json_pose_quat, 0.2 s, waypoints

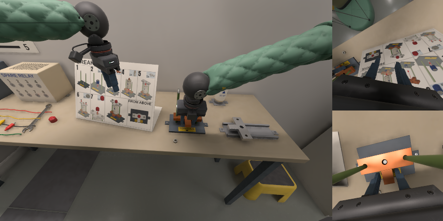R 530 -142 55, 20 -2 -98, -15 -99 -1, 40. L 597 164 213, 0 0 -100, 76 66 0, 42. Camera 145 -7 453, 76 -7 -64, -9 -100 0
{"right": {"position": [0.530, -0.142, 0.055], "rotation": [0.004, 0.992, -0.074, 0.103], "gripper": 0.040}, "left": {"position": [0.597, 0.164, 0.213], "rotation": [0.000, 0.415, 0.910, -0.002], "gripper": 0.042}}

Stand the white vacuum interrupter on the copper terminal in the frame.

{"right": {"position": [0.510, -0.161, 0.099], "rotation": [-0.005, 0.995, 0.063, 0.081]}, "left": {"position": [0.596, 0.164, 0.213], "rotation": [0.000, 0.415, 0.910, -0.001]}}
